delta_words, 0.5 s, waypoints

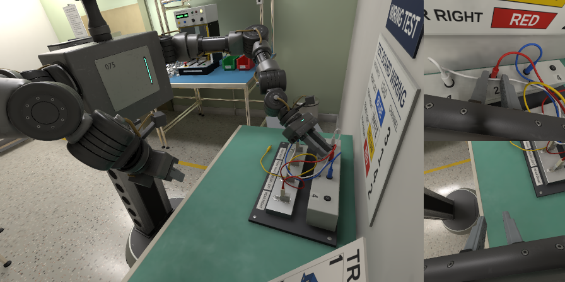R -143 321 397, 26 82 51, 89 0 -46, 30. L 277 411 538, 55 54 -63, -76 0 -65, 22. Base. Camera 1309, -8 52 85, 99 15 0

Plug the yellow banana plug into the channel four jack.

R right 0 L left 50 up 77 away 63 tipaway 14 cw 16 tipleft 8 open 8
